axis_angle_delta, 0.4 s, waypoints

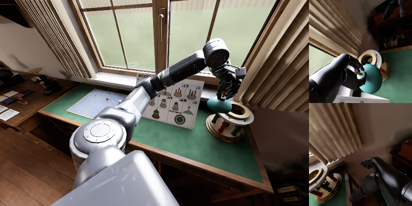R 629 -197 198, 1 80 -60, 100 -4 -4, 96, tips 15 -12 123, 21 106 124, 4 106 125, -13 107 122, -28 104 102. L 533 184 264, 0 -1 -100, -91 42 0, 17, tips 14 -29 124, 23 -62 125, 5 -61 125, -10 -43 56, -22 -42 51. Base. Head 54 41. Camera 74 68 582, 40 61 -68, 80 -59 -5

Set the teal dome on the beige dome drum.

right position: 0.0 -0.1 0.0
left position: 7.5 -4.9 -0.7; rotation: -0.05 -0.22 -0.97 1.4; gripper: 0.2; thumb: 0.0 -1.7 -0.5; index: -0.1 0.8 -0.2; middle: 0.0 0.9 -0.4; ring: -0.1 0.0 0.1; little: 0.0 0.0 0.0
